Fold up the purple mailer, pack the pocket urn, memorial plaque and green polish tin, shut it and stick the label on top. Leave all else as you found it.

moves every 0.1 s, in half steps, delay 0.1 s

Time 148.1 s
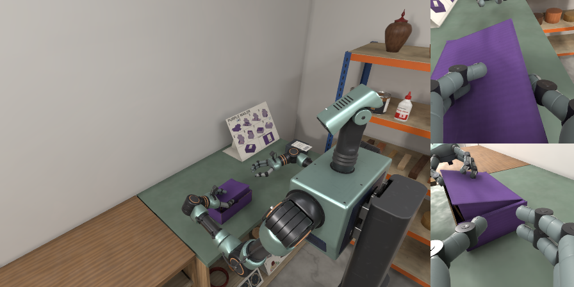C531 R545719541407525473472500596032t500474646i512523646m488524646e648709494 L503724496569539561562511422053t500535646i512475645m488456646e515713402

L502522502t500497499i500494501m500512500
Lt500503500i500493501m500504500
L504484496498502500500t500505501i500493501m500499500
L503462492500502504500
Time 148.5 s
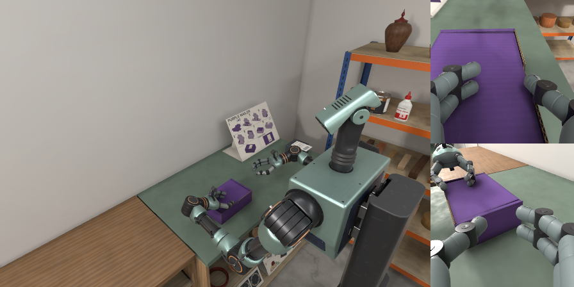C531 R546718542407525473472500596032t500474646i512523646m488524646e650707496 L503727497571539559563503422050t500534645i512468646m488465646e514712403

L488444483
L472444469502500500500
L475460471
L488484485
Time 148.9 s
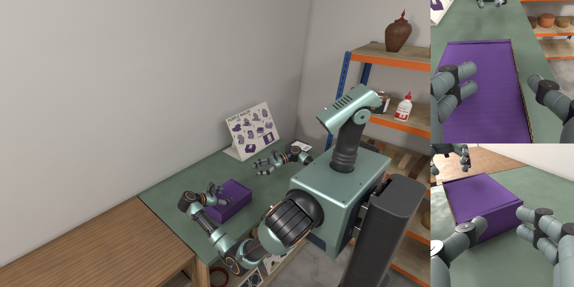C531 R546718542407524473472500596032t500474646i512523646m488524646e650707496 L500717493570540559562505422055t500537646i512464647m488464646e511711401

L498496496500500500500
L502498500
hold
B500494500
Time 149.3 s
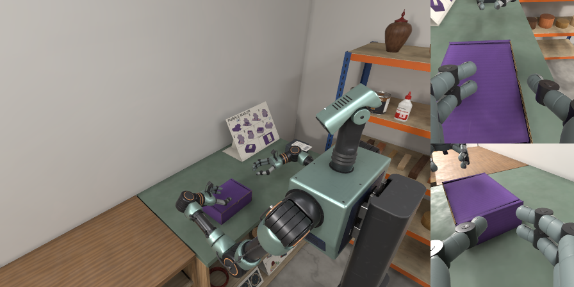C531 R546718542407524473472500596032t500474646i512523646m488524646e650707496 L499716492570540559562505422056t500537646i512464647m488464646e510711400

B499481500
B497466500
B496454500
B496445500
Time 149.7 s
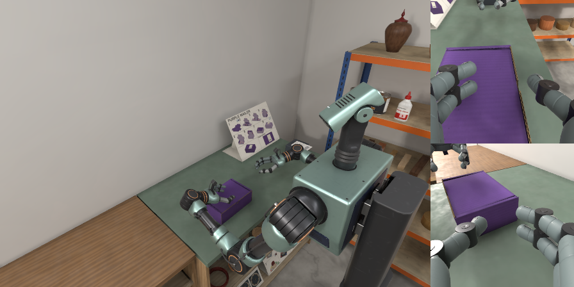C531 R552718547407525473472500596032t500474646i512523646m488524646e656707500 L505716497571539559562505422056t500537646i512464647m488464646e516711405

B496441500
B496443500
B497451500
L495498494 B498462500
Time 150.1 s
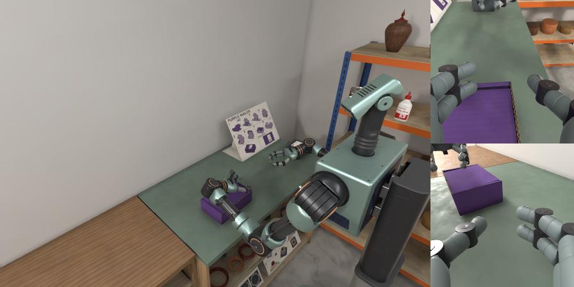C531 R574718564407524473472500596032t500474646i512523646m488524646e676707515 L527716514570540559562505422056t500537646i512464647m488464646e535711420

B498475500
B499489500
hold
hold
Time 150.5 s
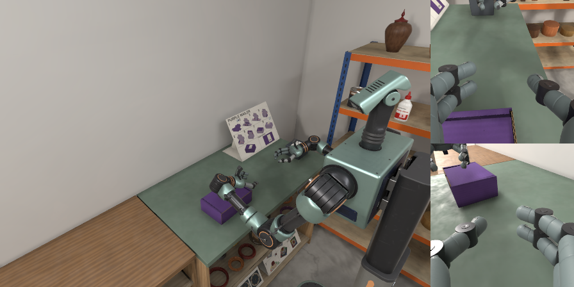C531 R581718569407524473472500596032t500474646i512523646m488524646e685707522 L534716519570540559562505422056t500537646i512464647m488464646e544711427

hold
hold
hold
hold
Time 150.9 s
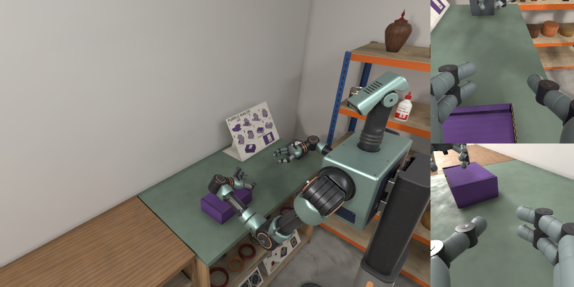C531 R580718568407525473472500596032t500474646i512523646m488524646e685707522 L533716518571540559562505422056t500537646i512464647m488464646e544711427

hold
hold
R542506520526498503500t500497499i500505500m500504500
R587512545551496507500t500496499m500505500
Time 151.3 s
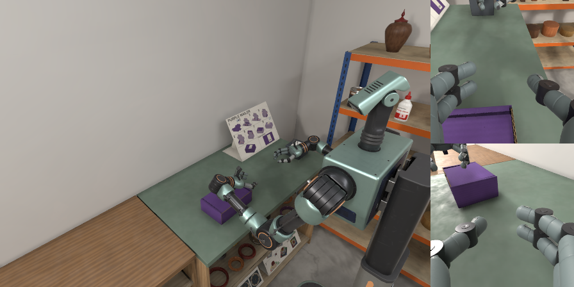C531 R581718569407525473472498596032t500474646i512523646m488524646e685707522 L533716519571540559562505422056t500537646i512464647m488464646e544711427

R609516557561496507500
R609516555561496507500t500498500
R607516555563496507500
R602516553561496507500
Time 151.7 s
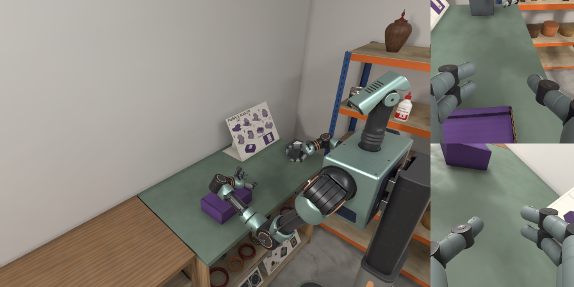C531 R604722581406530483470455584040t500471645i512528646m488528646e702696526 L534716519571540559562505422056t500537646i512464647m488464646e544711427

R604516553563496507500
R602516551561496507500
R602516553563494507500
R602516553563494507500
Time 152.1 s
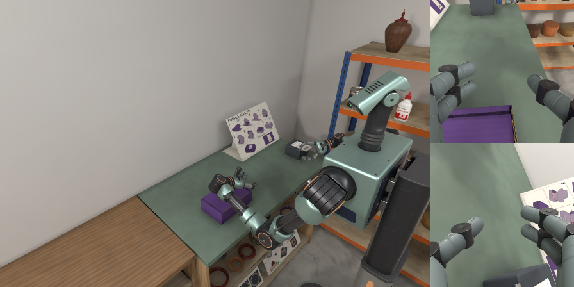C531 R626726594405530494472421555041t500470645i512528646m488529646e713684528 L533716519571540559562505422056t500537646i512464647m488464646e544711427

R604518553563496507500
R598516550559496506500
R581514540551496505500
R560510530539498504500
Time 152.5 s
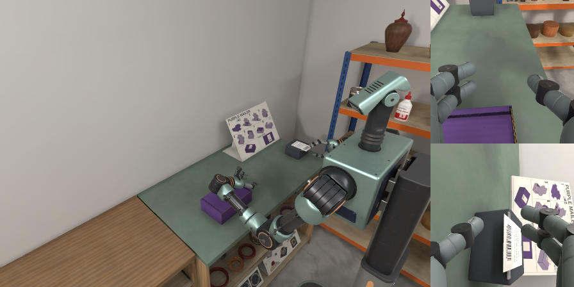C531 R648730606404526504475404515041t500470645i512528646m488529646e713683530 L533716519570540559562505422056t500537646i512464647m488464646e544711427

R532504515520498502500
hold
R500496496502500500500
hold
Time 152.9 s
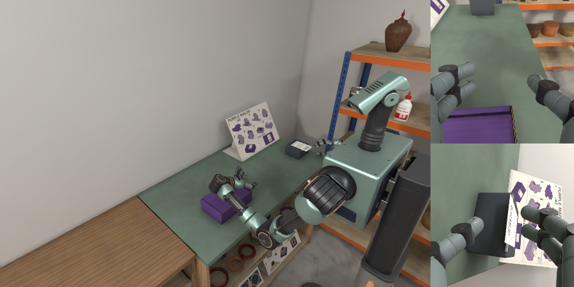C531 R654732609403524506476403502041t500470645i512528646m488529646e708684533 L533716519571540559562505422056t500537646i512464647m488464646e544711427

hold
hold
hold
R498496496
R496496496
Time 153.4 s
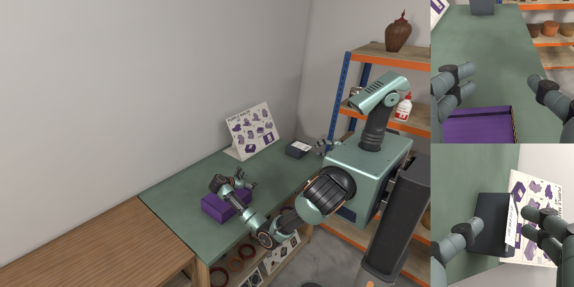C531 R654732609403524506476403501041t500470645i512528646m488529646e709684532 L533716519571540559562505422056t500537646i512464647m488464646e544711427

R498496496
hold
hold
R485498512t500504500i500496500m500496500
R471502525500498500500t500505500m500495500
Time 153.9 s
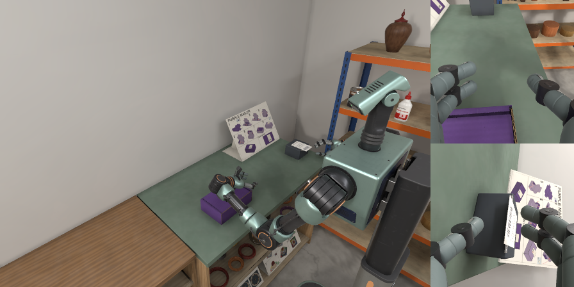C531 R654731609403524506476403501041t500470645i512528646m488529646e709684532 L533716519571540559562505422056t500537646i512464647m488464646e544711427

R463502530i500496500
R467502528500498500500t500505500i500496500m500495500
R476500521t500504500i500496500m500495500
R483498512500498500500t500504500i500496500
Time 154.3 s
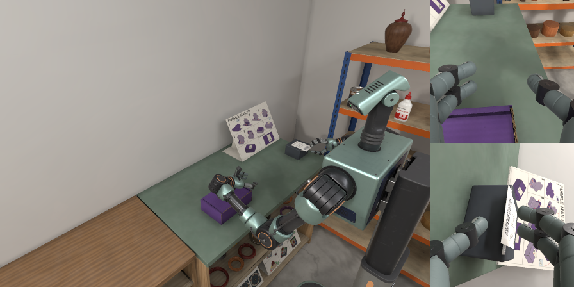C531 R647732615403524505476403501031t500476645i512524646m488524646e697687539 L533716519571540559562505422056t500537646i512464647m488464646e544711427

R490498505t500504500i500496500m500495500
R492498501t500504500i500496500m500495500
Rt500504500i500496500
Rt500504500i500496500m500495500
